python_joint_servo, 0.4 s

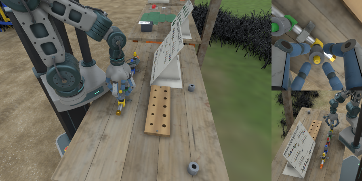R joints 9 -82 -14 147 0 48 124, 285 170 106, 0 0 -100, 63 -78 0, 44, tips 0 -32 158, 32 0 157, 0 31 158, -31 0 158. Torso joints 580. Base. Camera 776 -108 588, -61 46 -65, 61 79 -2
arm.servo_j([0.164, -1.431, -0.245, 2.558, -0.003, 0.830, 2.161])
arm.gripper.move(0.044)
arm.move_thumb(0.000, -0.032, 0.158)
arm.move_index(0.032, 0.000, 0.157)
arm.move_middle(0.000, 0.031, 0.158)
arm.move_ring(-0.031, 0.000, 0.158)
torso.move(0.580)
base.move(0.000, 0.000, 0.000)

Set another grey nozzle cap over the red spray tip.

arm.servo_j([0.221, -1.349, -0.255, 2.391, -0.004, 1.005, 1.782])
arm.move_index(0.033, 0.000, 0.157)
arm.move_middle(0.000, 0.032, 0.158)
arm.move_ring(-0.032, 0.000, 0.158)
